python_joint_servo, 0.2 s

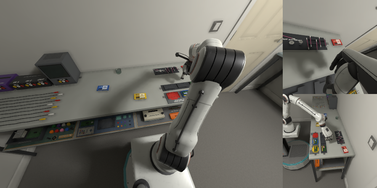R joints 32 22 93 -20 49 0, 598 -328 60, -18 14 -97, 73 -64 -23, 12, tips 24 43 155, 25 91 156, 9 62 105, -14 57 93, -30 57 83. Torso joints 376. Base. Camera 16 143 636, 62 -10 -78, -16 -99 0
arm.servo_j([0.557, 0.377, 1.621, -0.341, 0.860, 0.004])
arm.gripper.move(0.012)
arm.move_thumb(0.024, 0.043, 0.155)
arm.move_index(0.025, 0.091, 0.156)
arm.move_middle(0.009, 0.062, 0.105)
arm.move_ring(-0.014, 0.057, 0.093)
arm.move_little(-0.030, 0.057, 0.083)
torso.move(0.376)
base.move(0.000, 0.000, 0.000)

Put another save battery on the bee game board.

arm.servo_j([0.426, 0.404, 1.600, -0.599, 0.886, 0.442])
arm.move_middle(0.009, 0.062, 0.106)
arm.move_ring(-0.014, 0.058, 0.093)
arm.move_little(-0.030, 0.056, 0.084)
